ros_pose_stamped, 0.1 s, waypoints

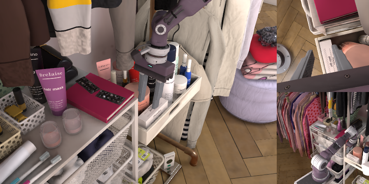R 592 201 155, -4 21 -98, 98 19 0, 43. Camera 82 695 798, 57 -50 -65, -66 -75 0
pose: {position: {x: 0.5924, y: 0.2007, z: 0.1551}, orientation: {x: -0.633, y: -0.766, z: -0.066, w: 0.083}}
gripper: {position: 0.0427}

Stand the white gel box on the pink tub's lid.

pose: {position: {x: 0.5929, y: 0.2017, z: 0.1541}, orientation: {x: -0.636, y: -0.765, z: -0.064, w: 0.080}}
